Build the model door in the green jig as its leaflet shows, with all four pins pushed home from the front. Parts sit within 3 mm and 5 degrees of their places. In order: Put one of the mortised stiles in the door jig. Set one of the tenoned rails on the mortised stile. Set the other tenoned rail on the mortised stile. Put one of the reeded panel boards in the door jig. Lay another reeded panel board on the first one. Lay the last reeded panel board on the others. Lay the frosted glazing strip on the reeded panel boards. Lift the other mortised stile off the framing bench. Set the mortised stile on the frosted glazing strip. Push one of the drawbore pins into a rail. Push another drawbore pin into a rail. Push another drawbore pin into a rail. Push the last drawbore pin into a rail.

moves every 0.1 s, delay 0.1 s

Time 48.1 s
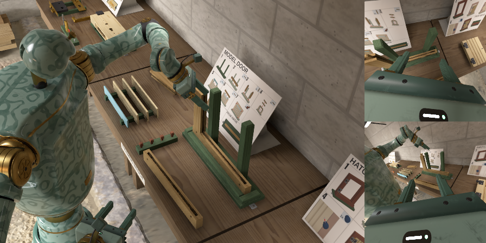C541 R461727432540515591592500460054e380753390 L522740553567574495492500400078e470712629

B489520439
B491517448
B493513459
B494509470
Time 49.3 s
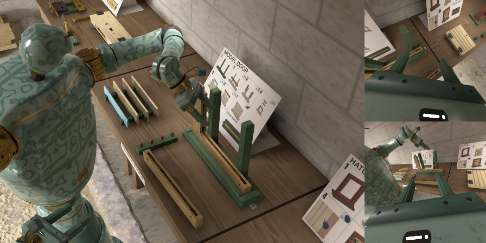C541 R437727429558515580581500442054e346753407 L523740535564574481471500404078e490712617

hold
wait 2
Le502510498
Le504521496
Le505528493
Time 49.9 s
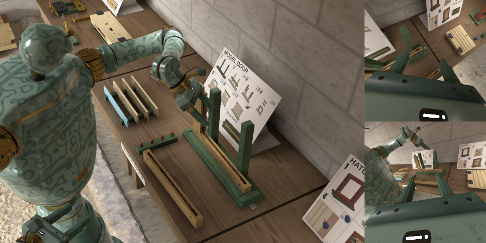C541 R437727429558515580581500442054e346753407 L523740535564574481471500404078e490713617

Le505532489
Le504533488
Le503533485
L500500500501500499500e503533483
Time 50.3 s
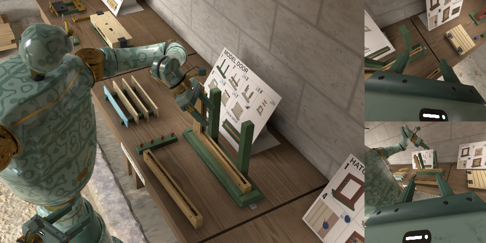C541 R437727429558515580581500442054e346753407 L523740535564574480471499404078e492725614

Le502532481
Le500531480
Le498530479
Le498524481
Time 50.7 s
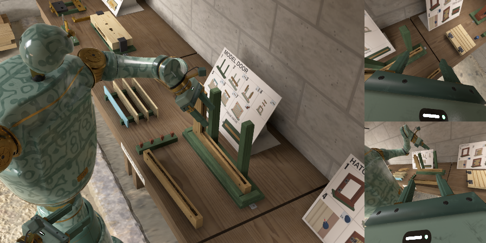C541 R437727429558515580581500442054e346753407 L523740535564574480471500404078e493739606

hold
hold
hold
hold
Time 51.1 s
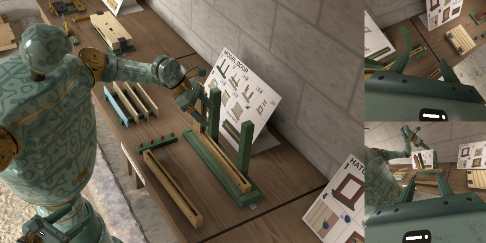C541 R437727429558515580581500442054e346753407 L523740535564574481471500404078e492745601

L503499505498500504500
L507499511496499508500e498494514
L513498522491498514500e495489528
L519496532487497518500e490488538
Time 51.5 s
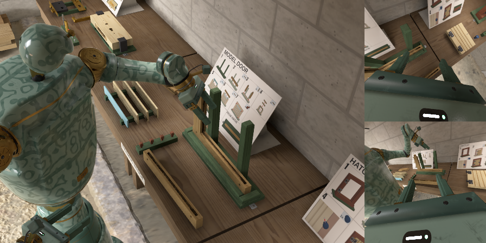C541 R437727429558515580581500442054e346753407 L525740538558578478472494404078e492744604

L523495544484495518500
L526495552483493515500
L526499557485490511500e480507533
L525502560489487506500e480508528
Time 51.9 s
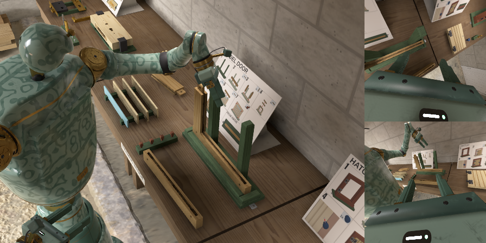C541 R437727429558515580581500442054e346753407 L536739556541584464485467407078e486742620

L523506561493484504500e480506526
L521508564497482502500e481502524
L518512565500480502500e481502522
L515514566502479502500e481502520
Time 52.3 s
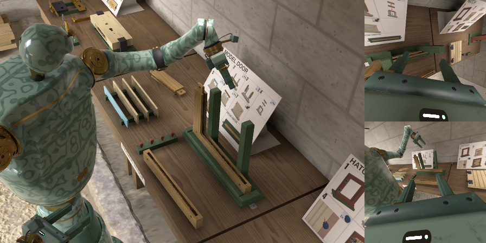C541 R437727429558515580581500442054e346753407 L545742582544583465508458410078e478744631

L510516567505478503500e482500519
L506517568507477503500e483499517
L502518568508477504500e483500515
L498519568508476504500e484501513
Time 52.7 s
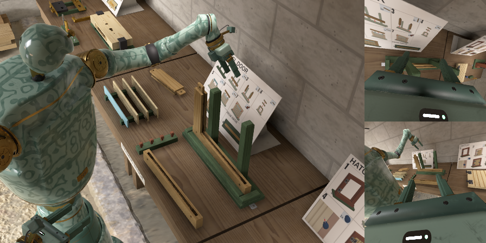C541 R437727429558515580581500442054e346753407 L550749610548586485538464415078e470744639

L493520568508475505500e485502511
L488521568509475506500e486503509
L484522567509475507500e487504508
L480524564509474507500e488506506
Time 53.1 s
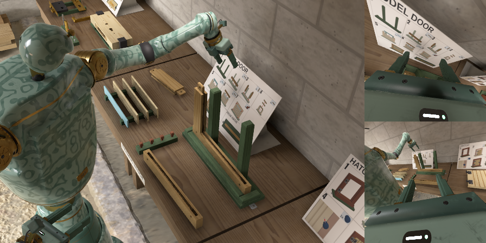C541 R437727429558515580581500442054e346753407 L546757639543590510567476430078e464745644

L476525563508473507500e488508505
L473527561508473507500e489509503
L470531558506474508500
L468533553505474507500
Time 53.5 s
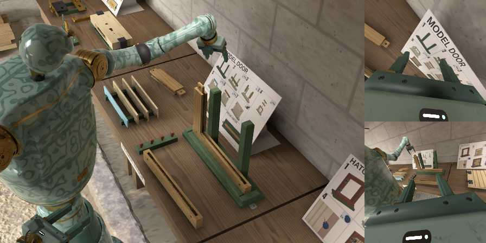C541 R437727429558515580581500442054e346753407 L537768665526591532590490458078e459749646

L465537549503474506500
L464540545502475506500
L462543541500476505500
L461543537500476503500
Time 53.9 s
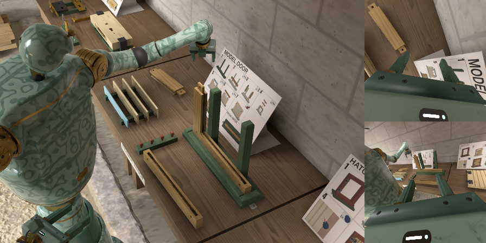C541 R437727429558515580581500442054e346753407 L522783685505592540600499492078e454753646

L458545533499476502500
L457544530498476501500
L454544528497476501500
L453541526497476500500
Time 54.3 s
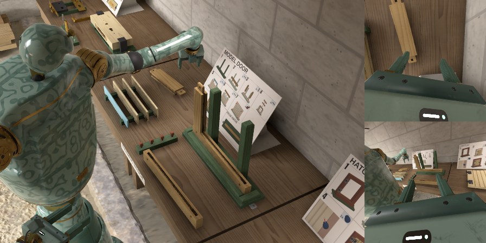C541 R437727429558515580581500442054e346753407 L505801699490593535597501526078e449758646

L455536523499477499500
L459530520500479499500
L470520514500485500500
L480512508500491500500
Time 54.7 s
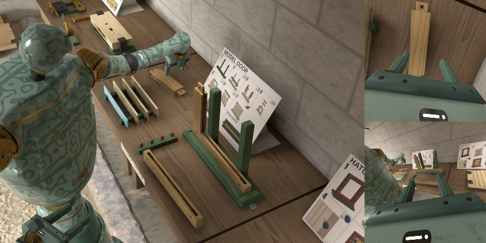C541 R437727429558515580581500442054e346753407 L487815709481594528584501554078e444761646

L490506503
L495503501501498500500
hold
L499500500
